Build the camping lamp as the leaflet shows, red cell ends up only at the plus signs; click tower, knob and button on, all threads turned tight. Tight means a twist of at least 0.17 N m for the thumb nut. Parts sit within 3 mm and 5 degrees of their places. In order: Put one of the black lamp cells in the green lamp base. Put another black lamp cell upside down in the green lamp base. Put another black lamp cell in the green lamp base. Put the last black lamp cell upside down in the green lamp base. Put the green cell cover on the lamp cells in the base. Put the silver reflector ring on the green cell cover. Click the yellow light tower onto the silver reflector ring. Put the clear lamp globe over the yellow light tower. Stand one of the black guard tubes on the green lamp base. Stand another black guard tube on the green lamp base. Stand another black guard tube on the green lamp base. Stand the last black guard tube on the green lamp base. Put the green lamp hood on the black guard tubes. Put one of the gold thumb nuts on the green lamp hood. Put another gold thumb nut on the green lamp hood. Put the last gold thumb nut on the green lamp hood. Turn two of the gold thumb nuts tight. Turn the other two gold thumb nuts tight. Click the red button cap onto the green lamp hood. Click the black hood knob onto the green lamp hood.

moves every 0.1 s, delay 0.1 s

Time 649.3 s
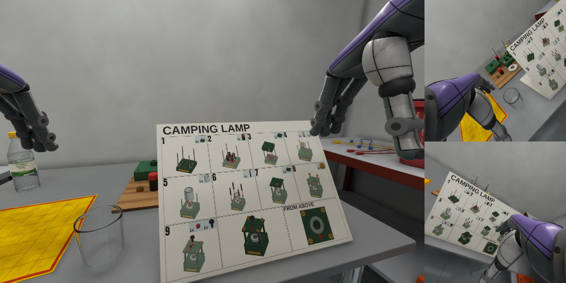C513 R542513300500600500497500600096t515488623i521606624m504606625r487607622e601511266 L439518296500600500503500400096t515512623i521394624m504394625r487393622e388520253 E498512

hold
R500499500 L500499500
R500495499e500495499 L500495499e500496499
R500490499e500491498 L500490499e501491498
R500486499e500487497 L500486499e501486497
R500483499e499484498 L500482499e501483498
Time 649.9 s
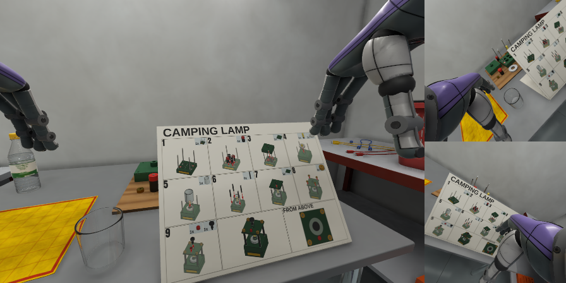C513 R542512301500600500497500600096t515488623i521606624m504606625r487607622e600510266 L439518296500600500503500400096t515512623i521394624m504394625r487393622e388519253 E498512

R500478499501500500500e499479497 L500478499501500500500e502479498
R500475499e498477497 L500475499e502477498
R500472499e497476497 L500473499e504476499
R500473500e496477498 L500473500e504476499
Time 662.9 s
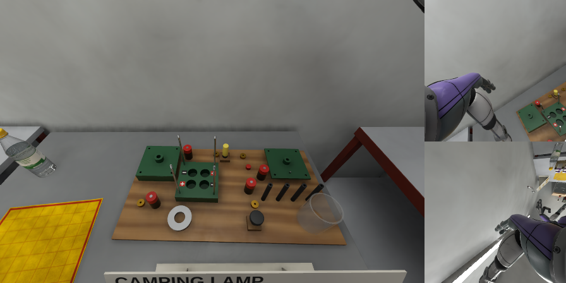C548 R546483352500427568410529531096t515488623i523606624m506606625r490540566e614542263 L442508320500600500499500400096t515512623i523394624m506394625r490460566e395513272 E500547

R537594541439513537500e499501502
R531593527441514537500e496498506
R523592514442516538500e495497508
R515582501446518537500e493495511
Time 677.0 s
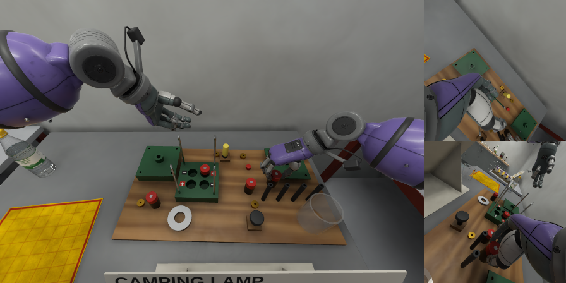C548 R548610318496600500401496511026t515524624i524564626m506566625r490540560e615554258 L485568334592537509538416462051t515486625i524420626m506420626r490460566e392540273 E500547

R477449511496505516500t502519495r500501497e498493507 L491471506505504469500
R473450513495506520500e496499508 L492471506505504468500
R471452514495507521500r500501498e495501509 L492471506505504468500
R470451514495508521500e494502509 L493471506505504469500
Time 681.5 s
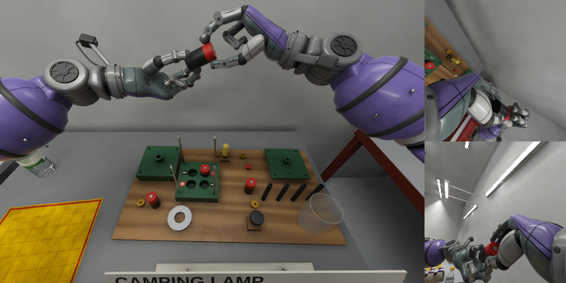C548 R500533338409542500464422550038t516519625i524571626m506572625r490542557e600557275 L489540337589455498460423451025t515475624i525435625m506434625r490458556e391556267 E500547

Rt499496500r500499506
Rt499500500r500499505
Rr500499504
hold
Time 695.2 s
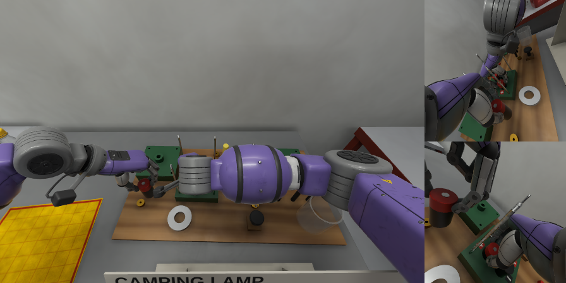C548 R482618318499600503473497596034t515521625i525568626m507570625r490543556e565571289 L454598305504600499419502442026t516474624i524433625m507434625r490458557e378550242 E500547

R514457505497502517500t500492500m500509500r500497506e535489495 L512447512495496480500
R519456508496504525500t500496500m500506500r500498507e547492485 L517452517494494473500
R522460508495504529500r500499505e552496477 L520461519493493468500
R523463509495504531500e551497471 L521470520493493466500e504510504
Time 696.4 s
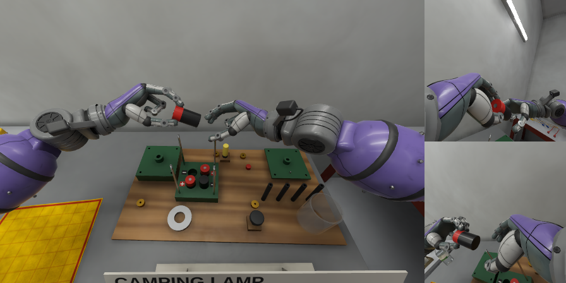C548 R502570327408540497494495600051t515514625i524580626m507580625r490540566e609565260 L482560326597525495482552417026t516474624i524433625m507434625r490458556e393579248 E500547

R518470508496504528500 L516490511496495479500
R514476506496503524500 L509495506498497488500
R509484504497502517500 L503498502
R504491502499501509500
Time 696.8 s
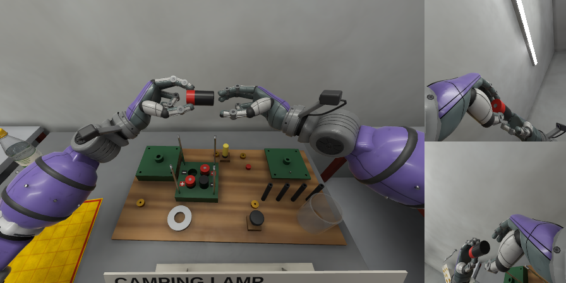C548 R509557330400505500500500600051t515514625i524580626m507580625r490540566e611565255 L487556330600500500499550414026t516474624i524433625m507434625r490458556e403589249 E500547

hold
hold
R500501500
hold
hold
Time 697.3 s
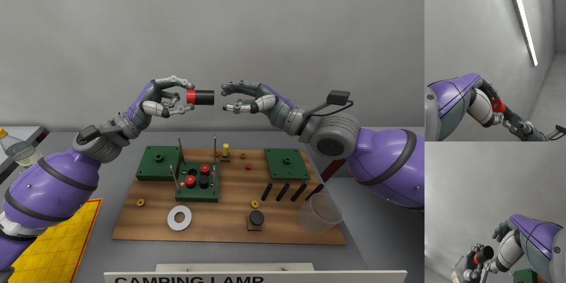C548 R509556330400500500500500600051t515514625i524580626m507580625r490540566e611565255 L487556330600500500499550414026t516474624i524433625m507434625r490458556e403589249 E500547

hold
R491500500500500501500t500505500i500494500m500495500
R482500501500499501500
R478501501500499502500t500505500i500494500m500495500 L500500500
R480500501500499502500t500505500i500493500m500495500
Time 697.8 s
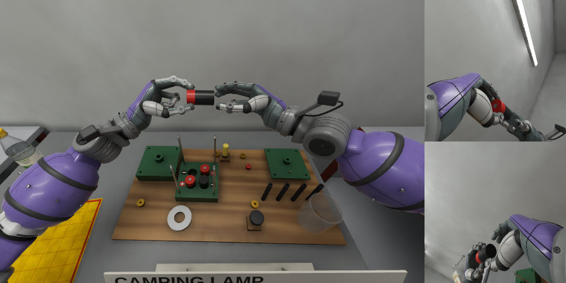C548 R504556330400498499499500600041t515518625i524574626m507575625r490540566e606572257 L487556330600500500499550414026t516474624i524433625m507434625r490458556e403589249 E500547

R487500500t500505500i500493500m500495500
Rt500505500i500492500m500495500
R500500500t500505500i500492500m500495500
Rt500505500i500497499m500495500
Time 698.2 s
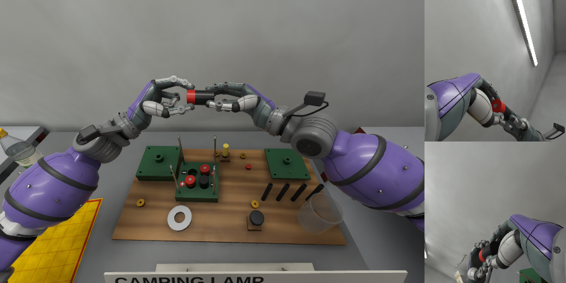C548 R500556330400497499499500600029t515523625i524566627m507568625r490540566e603575259 L487556330600500499499550414026t516474624i524433625m507434625r490458556e403589249 E500547

Rt500501500m500495500
Rt500506498i499493498m500498499 Lt502483495r500499499
Rt501513497i499490498m499496498r500500498
Rt501516496i499490498m499495497r500500497
Rr500500497
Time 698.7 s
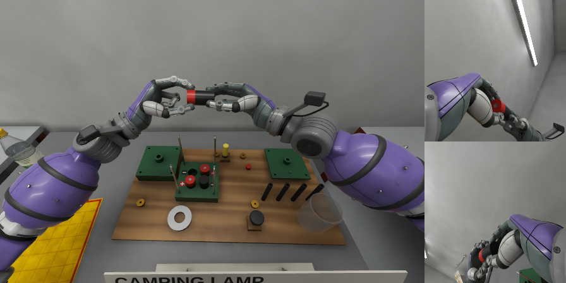C548 R500556330400497499499500600026t515524625i524564626m506567625r490540565e603575258 L487556330600500499499550414026t516474624i524433625m507434625r490457555e403589249 E500547

Rr500500497
Ri498490497m500494498r500500497 Lt501487497i499506499m499506498
Rr500500497 Lt500496499i500502499m500502499
Rt502515496r500501497 Lt500501500i500499500m500499500
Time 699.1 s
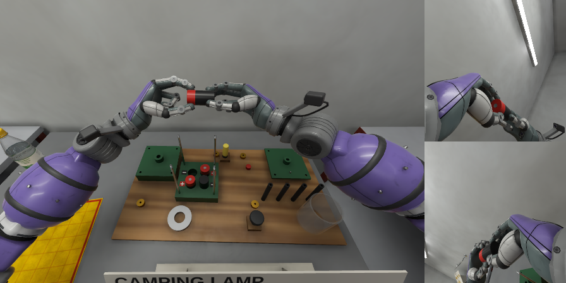C548 R500556330400497499499500600026t515525624i524564626m506567625r490540560e603575258 L487556330600500499499550414026t516475624i524433625m506434625r490457555e403589249 E500547

Rt502516496r500501497 Lt500501500i500498500
Rr500501497 Lt500501500i500498500m500498500
Rm500493498r500501498 Lt501501500i500497500m500497500
Ri498489497 Lt501505500i500494500m500493500r500501502
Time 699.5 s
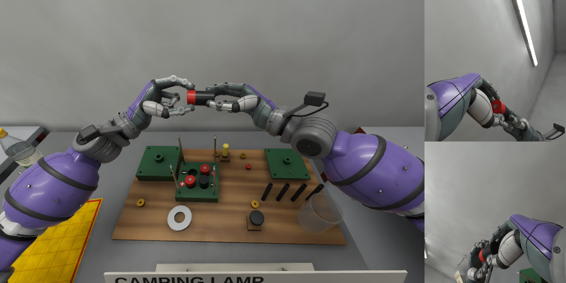C548 R500556330400497499499500600026t515525624i524564626m506567625r490541557e603575258 L487556330600500499499550414031t515477624i524431625m506432625r490457555e403589249 E500547

Rt502517496r500501499 Lt500510500i500491500m500490500r500501505
Rr500501499 Lt500510500r500503506
Lt499505500m500495500r500502506
Rt503518496 Lt500501500i500498500r500501505
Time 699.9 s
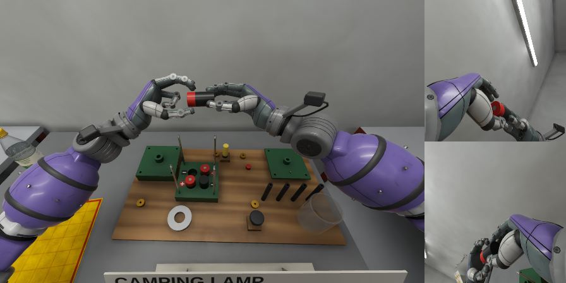C548 R500556330400497499499500600025t514525624i524564626m506567625r490543556e603575258 L487556330600500500499550414050t515487624i524422625m506422625r490459561e403589249 E500547

Rt503519495m500493497 Lt500499500r500500504
Ri498489497
Rm500492497 Lt500499500
L497500500
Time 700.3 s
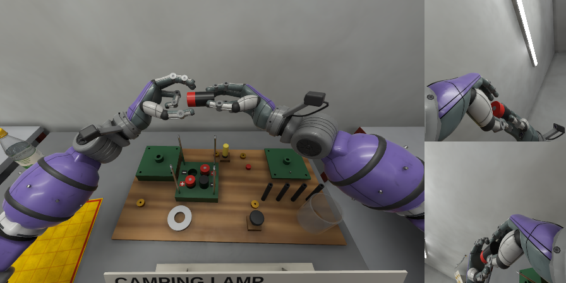C548 R500556330400497499499500600025t514525624i524564626m506566625r490543556e603575258 L487556330600500500499550414051t515486624i524421625m506421625r490460566e403589249 E500547

L486500500
L475502500500500501500
L471511503502503509500
R499500500501500499500 L472521506505505519500
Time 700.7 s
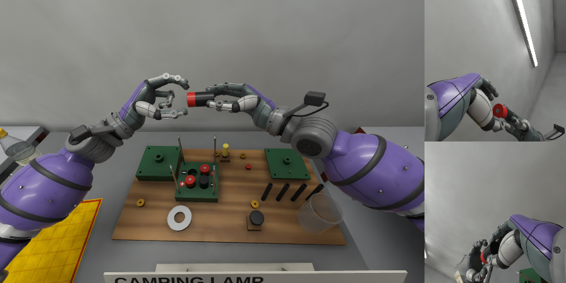C548 R500556330400497499499500600025t514525624i524564626m506566625r490543556e603575258 L480557330600502499498550414050t515486624i524421625m506421625r490460566e399587246 E500547

R498502500503497494500 L475528509507507526500
R497505500506494488500 L480533510508508530500
R497507502509492480500e513451521 L482534511508508531500
R496509502512489475500e507451523 L482536511508508532500
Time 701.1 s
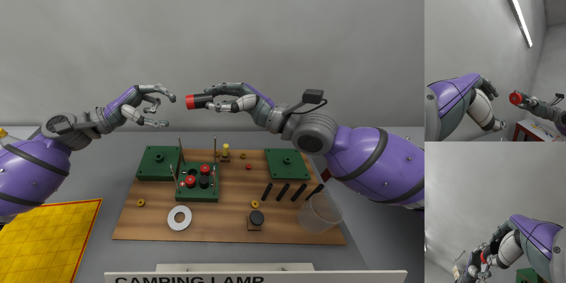C548 R499558330401509494493495600025t514525624i524564626m506566625r490543556e607563264 L471570334592539491470553421050t515486624i524421625m506421625r490460566e394577252 E500547

R494509501513488472500e500463521 L482536510508508532500
R493510500513487471500t504519495i498488496m500493498e493476520 L484536509508508532500
R492510500514487471500e489482520 L484535509509508532500
R492510500514487472500e486482521 L485536509508508532500
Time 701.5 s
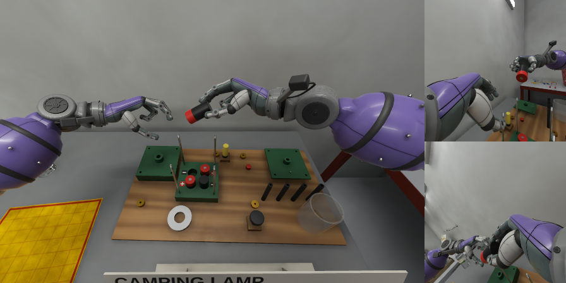C548 R497563330415549483471484594025t514525625i524563626m506566625r490543556e605551273 L462587338564576489439541432050t515486624i524421625m506421625r490460566e393569260 E500547

R491511499513487472500 L485536509508508531500
R490511500514486472500 L486538509508508531500
R490512500514485473500 L487539508508508530500
R490513499514483475500 L487540507508507528500
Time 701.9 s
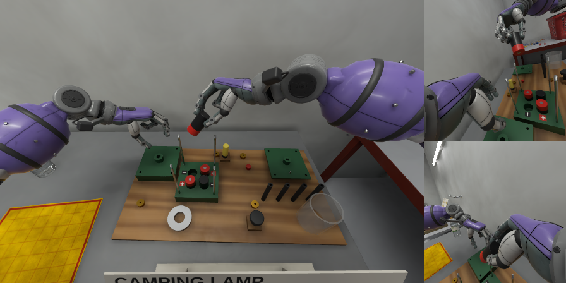C548 R494571330450585482443483580025t515525625i525563626m506566625r490543556e597544282 L453606342518598495417512446050t515486624i524421625m506421625r490460566e395566266 E500547

R489515498514481477500 L492537504506505519500
R489517498515478478500 L496532502503502509500
R488518499514476481500e474489517 L499520500501501503500
R489519498512474484500 L500507500
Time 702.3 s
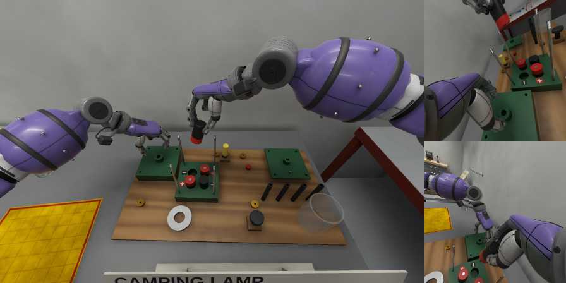C548 R491577330480597490420490560025t515525625i525563626m506566625r490543556e587540289 L450618343500600500414500450050t515486624i524421625m506421625r490460566e397568267 E500547

R489519498510471488500
R490520498508468491500
R491519499505467495500
R492519499503466497500
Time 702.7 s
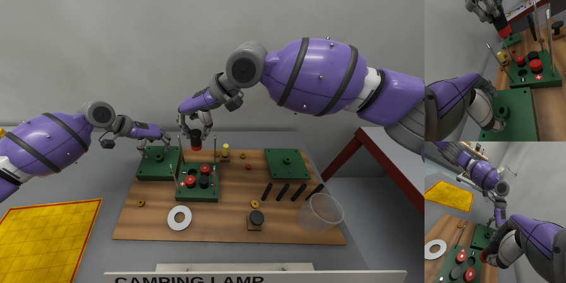C548 R488586329498600499402499520025t515525625i525563626m506566625r490543556e577543294 L450619343500600500413500450050t515486624i524421625m506421625r490460566e397568267 E500547

R492519500502467499500
R491520499501466500500
R492520499500466500500
R493520500500469500500e465507506
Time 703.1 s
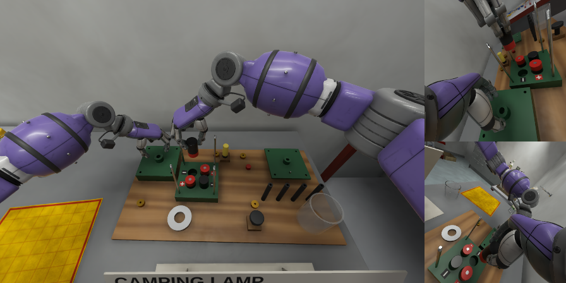C548 R484594329500600500404500472025t515525625i525563626m506566625r490543556e564549297 L450619343500600500413500450050t515486624i524421625m506421625r490460566e397568267 E500547

R494524500500476500500
R496527500501486500500
R499528499501494500500
R500527500
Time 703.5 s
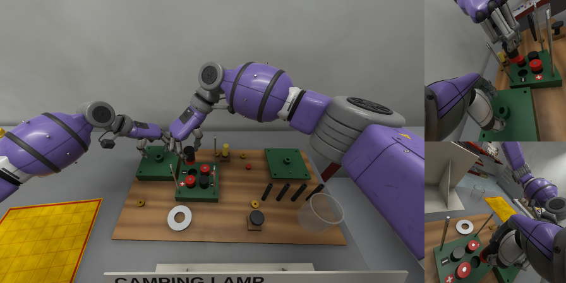C548 R482604329500600500416500445025t515525625i525563626m506566625r490543556e555553297 L450619343500600500413500450050t515486624i524421625m506421625r490460566e397568267 E500547

R500527500
R500525500
R500516500
hold
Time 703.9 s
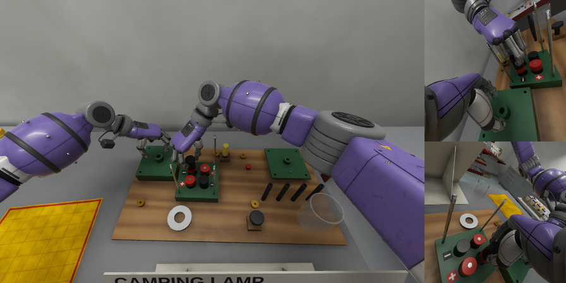C548 R482615329500600500416500445025t515525625i525563626m506566625r490543556e553558296 L450619343500600500413500450050t515486624i524421625m506421625r490460566e397568267 E500547

hold
hold
hold
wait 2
R501501500499499500500 L500508500t500495500i500505500m500505500
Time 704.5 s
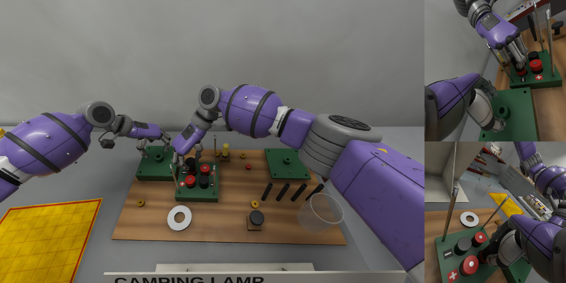C548 R482615329500600501416500445025t515525625i525563626m506566625r490543556e553558296 L450619343500600500413500450050t515486624i524421625m506421625r490460566e397568267 E500547

R501504500498499500500 L500516500
R500505500497499500500 L500521500t500495500i500505500m500505500
R500504500 L500518500500499500500t500496500i500504500m500505500
R500504500 L500512500t500496500i500504500m500505500
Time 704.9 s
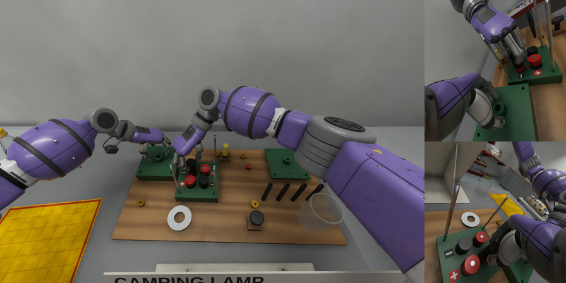C548 R483617329500600497417498444025t515525625i525563626m506566625r490543556e551559296 L450626343500600500414500450038t515480624i524427625m506427625r490460566e399571267 E500547

R500505500 Lt500496500i500504500m500505500
R500508500 Lt500496500i500504500m500505500
R500511500 Lt500496500i500504500m500505500
R500514500e496502499 Lt500496500i500504500m500505500
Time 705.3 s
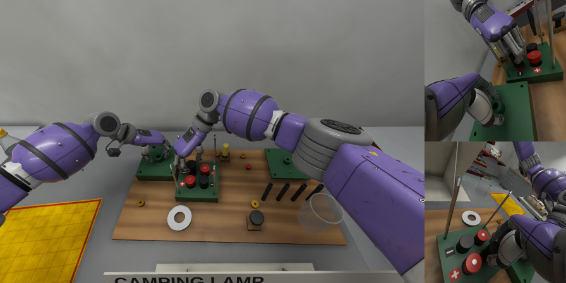C548 R483621329500600497417498444025t515525625i525563626m506566625r490543556e550561295 L450627344500600500414500449028t516476624i524432625m506433625r490460566e399572267 E500547

R500513500 Lt499495500i500504500m500505500
R500507500 Lt499500500i500504500m500500499
R500503500 Lt500495499i500501500m500502499
Lt501488497i499503499m500505498r500500498
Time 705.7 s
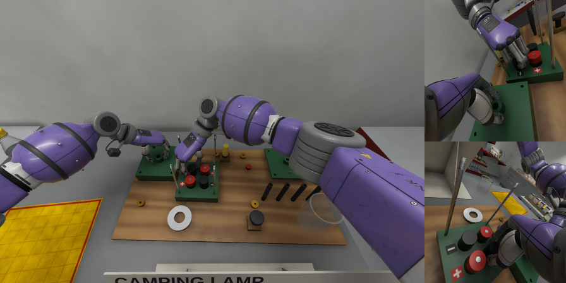C548 R482624329500600497417498444025t515525625i525563626m506566625r490543556e549562295 L450627344500600500414500449026t515475625i524434625m506435625r490460566e399572267 E500547

Lt501483495i499505498m499507497r500500497
Lt501485496i499506498
Lt501485496i499507498m500508497r500500497
Rt503515496i498491497m500495498 Lm500508498r500500497
R500499500t501505499i499497499m500498499
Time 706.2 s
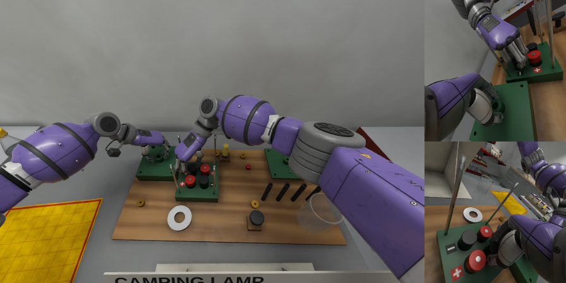C548 R482624329500600497417498444025t515525625i525563626m506566625r490543556e549562295 L450627344500600500414500449023t515473624i524434625m506436625r490460562e399572267 E500547

Rt500499500i500501500m500501500 Lr500499497
Rt500499500i500501500m500501500
Rt500499500i500502500m500502500
Rt500498500i500502500m500502500 Lt501484496i499508498r500499498
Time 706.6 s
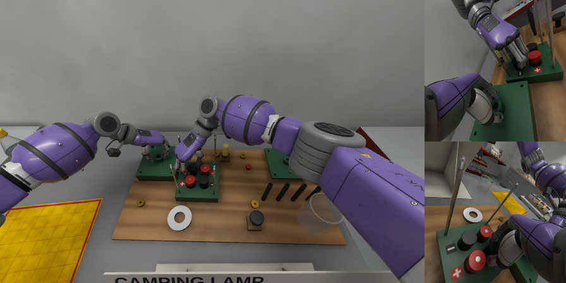C548 R482624329500600498417498444029t515522625i525565626m506568625r490543556e549562295 L450627344500600500414500449023t515473624i524434625m506436625r490459558e399572267 E500547

Rt500495500i500507500m500505500r500499502 Lr500499498
Rt500495500i499509499m500506500r500499505 Lm500508497
Rt500498500i499507499m500504500r500497506 Lt502483495r500499499
Ri499503499r500498506
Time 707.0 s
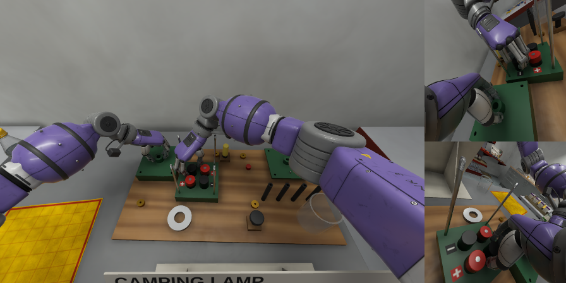C548 R482624329500600498417498444040t515518625i524573626m506573625r490542559e549562295 L450627344500600500414500449023t515473624i524434625m506436625r490458556e399572267 E500547

Rr500499505
R500499500t500501500
R500496500r500500502 L500498500
R500485500 L500489500
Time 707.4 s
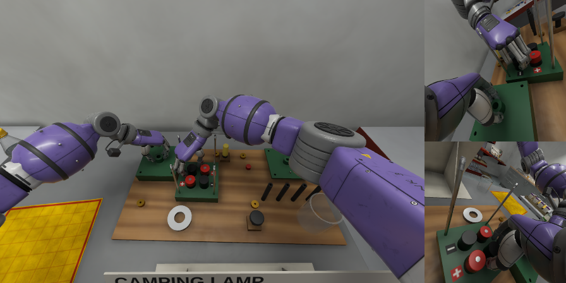C548 R482624329500600497417498444041t515519625i524575625m506574625r490540565e549561295 L450627344500600500414500449023t516473624i524434625m506436625r490457556e399572267 E500547

R501473500 L500476500
R501460500 L501463500e492483503
R500451500 L501454500
R501445501500501499500 L500448500
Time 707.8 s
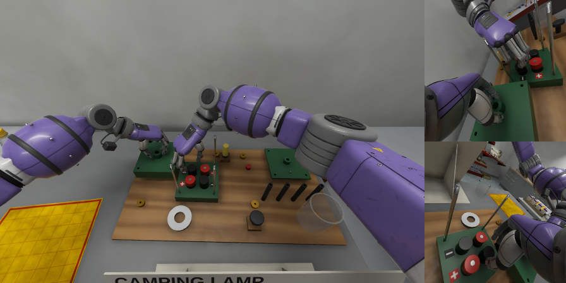C548 R483611329500600498417499444040t515519625i524575625m506574625r490540566e553555297 L451616344500600500414500449023t516473624i524434625m506436625r490457556e396566268 E500547

R504447502499504499500e511473505 L500448500
R513452510500512500500e521475503 L500447500
R525461518500521500500e532480499 L501446500
R533477524500529500500e540488494 L507448496
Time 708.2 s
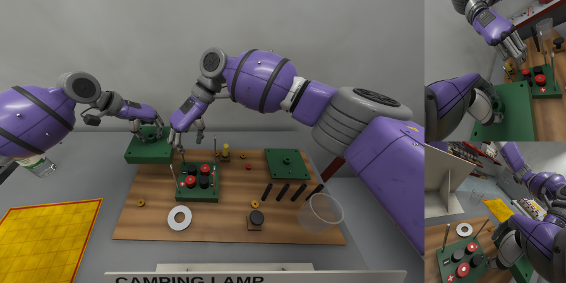C548 R488588333500600498409500459040t515519625i524575625m506574625r490540566e562545298 L451592343500600500414500449023t516473624i524434625m506436625r490457556e395558270 E500547

R536490527501532500500 L516452492
R537500528501533500500 L529462485
R537506528501533500500 L540473479
R535515526501531500500 L548480475499501500500
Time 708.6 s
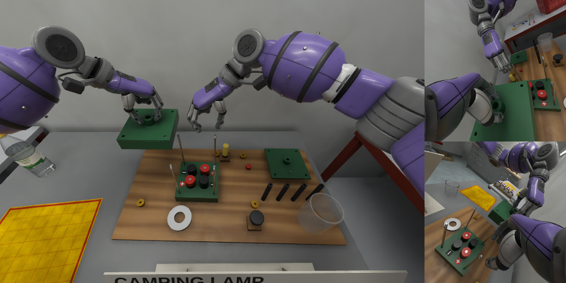C548 R503587345500600499400500505040t515519625i524575625m506574625r490540566e578543294 L462575338500600500414500449023t516473624i524434625m506436625r490457556e396553274 E500547

R531522523501527500500 L550484474e513495515
R521529516501519500500 L549485474500501500500
R512534509501511500500e507511494 L546488475
R505536503500505500500 L536498481
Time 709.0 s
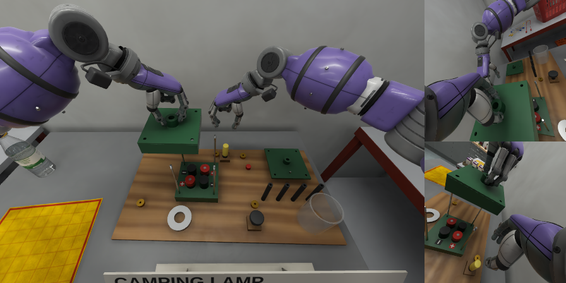C548 R513598352500600500406500534040t515519625i524575625m506574625r490540566e584547290 L481569327499600500413499450023t516473624i524434625m506436625r490457556e403551281 E500547

R502535501 L524510487
R500533500 L511520494
R499529500 L503522498t500483495i498509497
R500519500 L500515500
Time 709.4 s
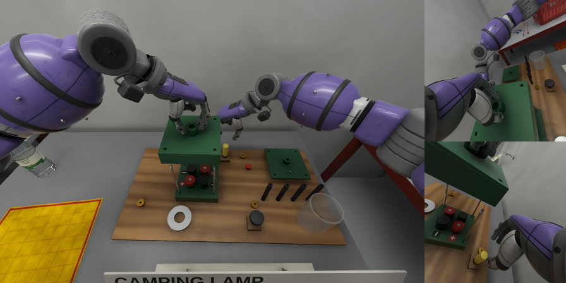C548 R513610352500600499406500535040t515519625i524575625m506574625r490540566e582554289 L488575323499600500413500450023t516473624i524434625m506436625r490457556e405555282 E500547

L500505500
R500500500
hold
hold
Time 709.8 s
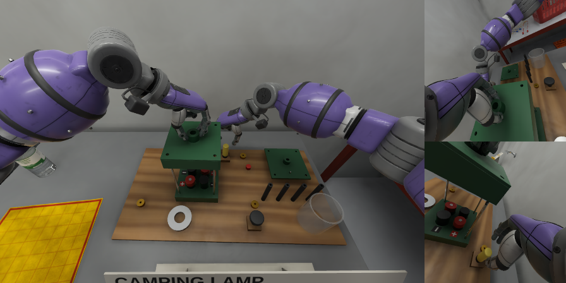C548 R513613352500600500406500535040t515519625i524575625m506574625r490540566e582555289 L488577323500600500413500450023t515473624i523434625m506436625r490457556e405556281 E500547

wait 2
R500508500t500506499i500496500m500495500 L500507500501500500500
R500517499501500500500 L500515500503500500500
R499522499t500505500i500496500m500495500 L500521500
R499520500t500503500i500496500m500495500 L500521500
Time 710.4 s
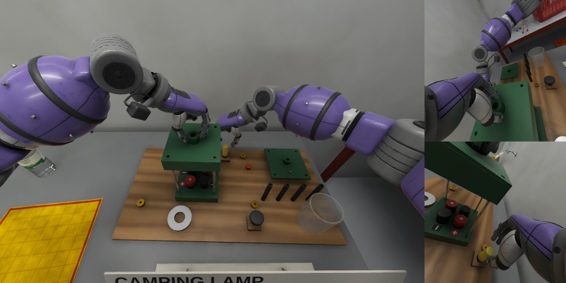C548 R513619352500600500406500535031t515525624i524571625m506569625r490540566e581558288 L488583323500600503413501450023t515473624i523434625m506436625r490457556e404559279 E500547

R500512500t500503500i500496500m500495500 L499513500
Rt500504500i500496500m500495500
Ri500496500m500495500 L500500500
Rt499503500i500496500m500495500
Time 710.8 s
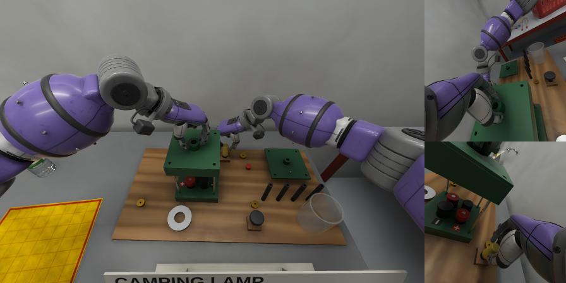C548 R513622352500600501406500535021t516528624i524566625m506563625r490540566e580559288 L488586324500600503413501451023t515473624i523434625m506436625r490457556e404560278 E500547

Rt499504500i500496500m500495500
Rt500499500i500496500m500499500
Ri500496500m500500499
Ri500496500
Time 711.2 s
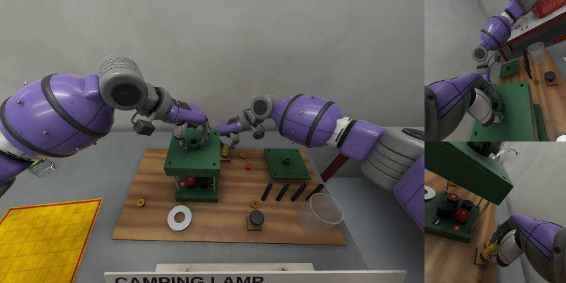C548 R513622352500600501406500535018t515528624i524561625m506561626r490540566e580559288 L488586324500600503413501450023t515473624i523434625m506436625r490457556e404561278 E500547

Ri500496500
Rt500502500i500501500
Rt500508498i500499499m500498499r500500499
Rt501510498i499498499m500497499r500500497
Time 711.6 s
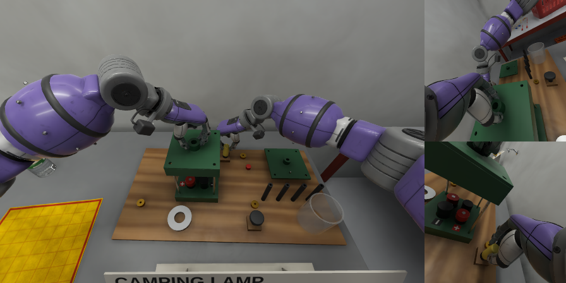C548 R513622352500600501406500535017t515529624i524560625m506561625r490540565e580559288 L488586324500600503413501450023t515473624i523434625m506436625r490457556e404560278 E500547

Rt501510498i499495499m500496499
Rt501510497i499494498m500495498r500500497 L500501500
Rt501510497m500494498r500500497 L500503500
Rt501511497i499493498m499493498 L500505500
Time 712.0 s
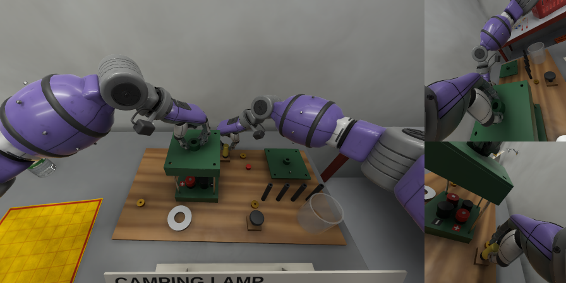C548 R513622352500600501406500535015t515530624i524560625m507561625r490540562e580559288 L488587324500600503413501450023t515473624i523434625m506436625r490457556e404561278 E500547

Rt501512497r500501497 L500505500
Rr500501497 L500505500
Rt501513497 L500506500
Rt501514496m500494497r500501498 L500509500
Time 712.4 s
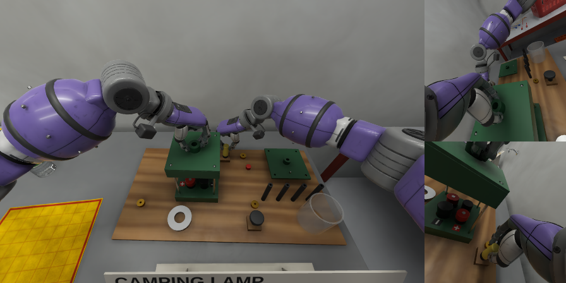C548 R513622352500600501406500535014t515530624i524559625m506560625r490541558e580559288 L488589324500600503413501450023t515473624i523434625m506436625r490457556e404562278 E500547

L500511500
Ri499493497r500501499 L500508500
Rt501514496r500501499 L500502500
Rt501515496m500493497r500501499
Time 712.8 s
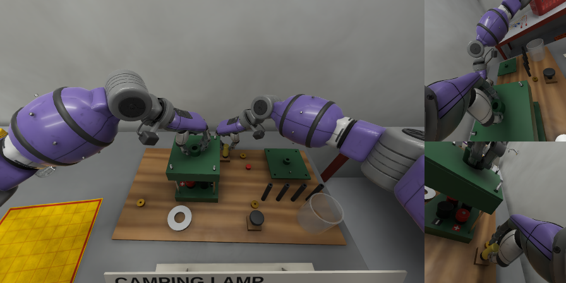C548 R513622352500600501406500535014t515530624i524559625m506560625r490542556e580559288 L488592324500600503413501450023t515473624i523434625m506436625r490457556e404563277 E500547

Ri498493498
L500501500
Rt502516495i498492497 L500510500
L500520500
